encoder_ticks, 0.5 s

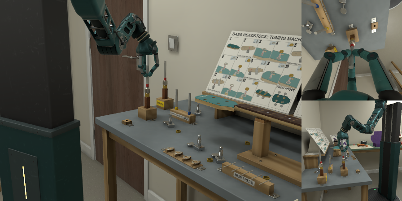R joints -17 42 70 -41 -100 -107, 607 86 1053, 5 1 -100, -39 92 -1, 4, tips 0 -10 152, 9 5 152, -9 5 152. Torso joints 815. Base. Camera -754 -760 1362, 82 50 -26, 52 -85 0
1857,2525,2842,1586,906,830,4,0,-10,152,9,5,152,-9,5,152,815,0,0,2048

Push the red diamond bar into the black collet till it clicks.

1858,2522,2798,1591,941,859,17,0,11,138,-18,-11,130,18,-11,130,815,0,0,2048
